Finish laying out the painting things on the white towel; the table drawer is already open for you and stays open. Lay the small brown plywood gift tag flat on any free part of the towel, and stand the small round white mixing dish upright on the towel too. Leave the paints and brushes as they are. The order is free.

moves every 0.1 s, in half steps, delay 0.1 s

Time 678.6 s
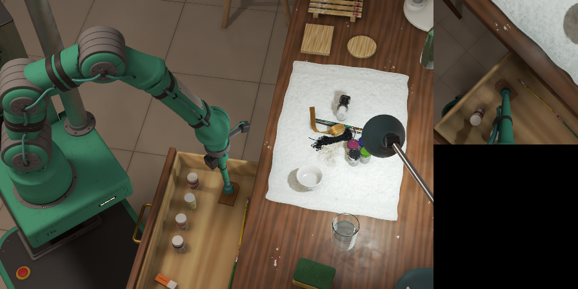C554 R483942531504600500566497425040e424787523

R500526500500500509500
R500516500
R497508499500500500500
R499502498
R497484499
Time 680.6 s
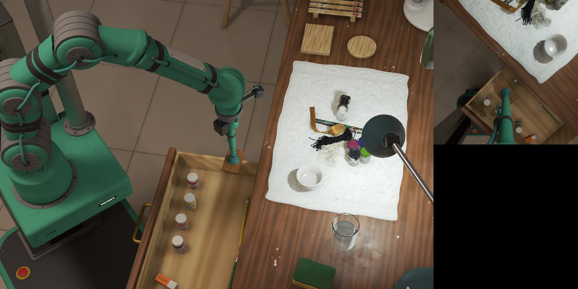C554 R490905534501600500566500425000e411772522

R600496534
R601502536
R599504535
R593506534501500497500
R579520527
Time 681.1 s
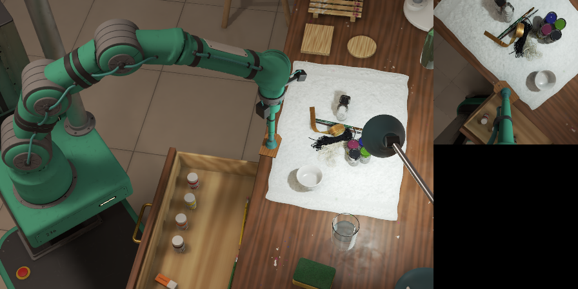C554 R520905544499600500566500425000e434789528

R563536522
R539544514
R519546506
R505538502
R502526499
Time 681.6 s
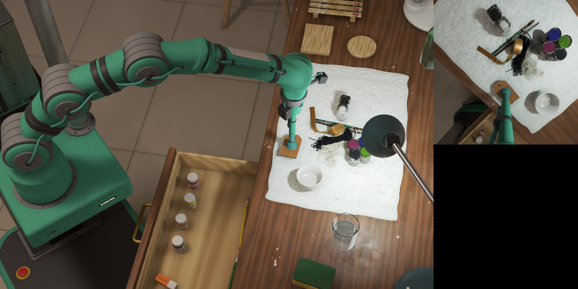C554 R529915548499600500566500425000e442800531

R499510498
hold
hold
R497504499500500500530
Re507494501
hold
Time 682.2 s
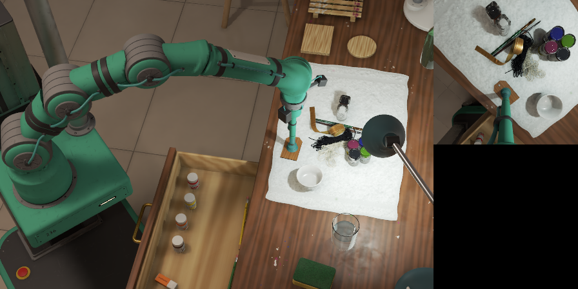C554 R530917548500600500566500425000e443801531

hold
R496502497
hold
R497492499500500496500
R497482499503500487500
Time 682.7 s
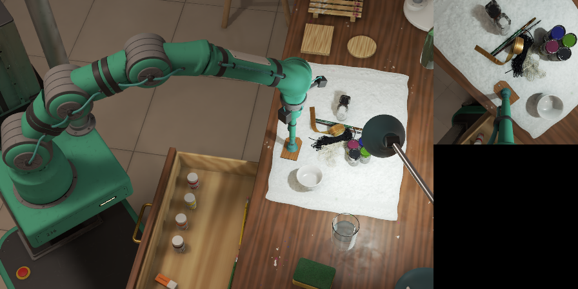C554 R529918548500600500566500425040e443801531

R497464499504500478500
R496442497506500472500
R493428499507500470500
R487424497506500468500
R480426497506500468500
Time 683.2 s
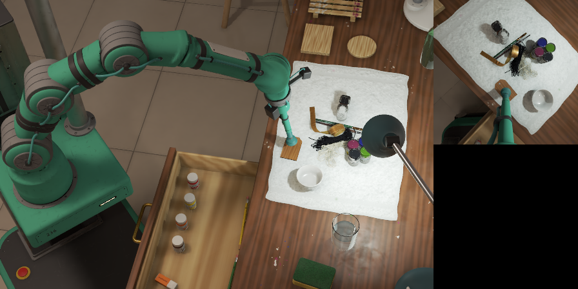C554 R529907548521598504565490425040e430785528

R472428494507500470500
R467434492505500470500
R464438491505500470500
R462440492507500470500
R467450492506500468500
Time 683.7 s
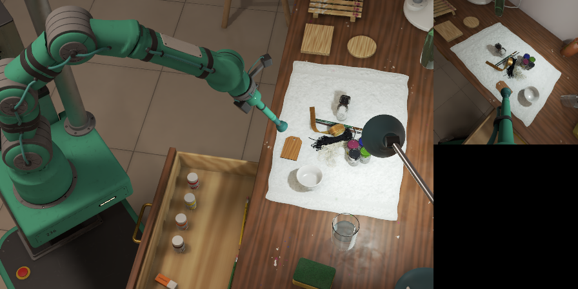C554 R520887546551585510559474424040e400767522

R476464497507500470500
R486480498504500478500
R494490496
R499498498501500497500
R499498498
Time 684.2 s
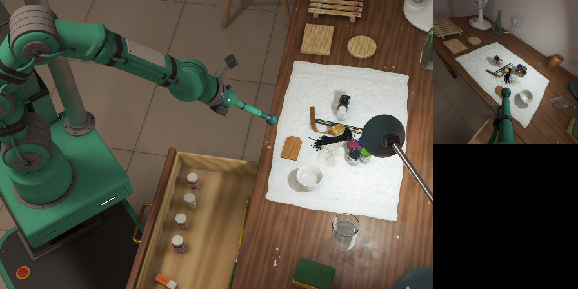C554 R516880545567573513553466422040e390765521

R499498498500500500500
hold
hold
hold
hold
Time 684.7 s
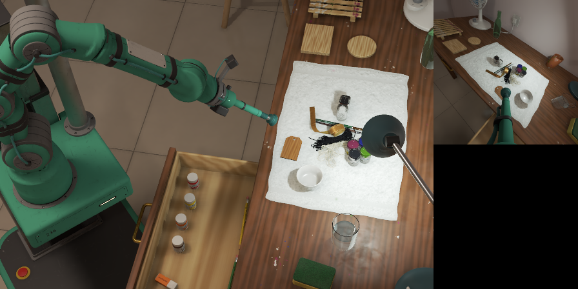C554 R516880545567573513553466422040e390766521

hold
hold
hold
hold
hold
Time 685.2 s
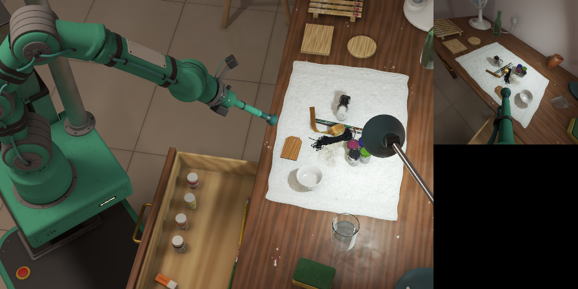C554 R516880545567573513553466422040e390766521

done
